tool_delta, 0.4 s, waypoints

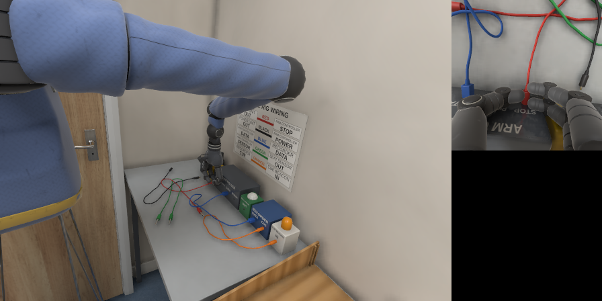R -13 575 998, 2 100 1, -56 0 83, 4, tips 0 -15 160, 15 10 161, -15 13 161. Base. Camera 612, 3 37 93, 100 -9 0

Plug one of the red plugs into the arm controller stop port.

R500500499499500501505t500497500i500503500m500503500 B500500500
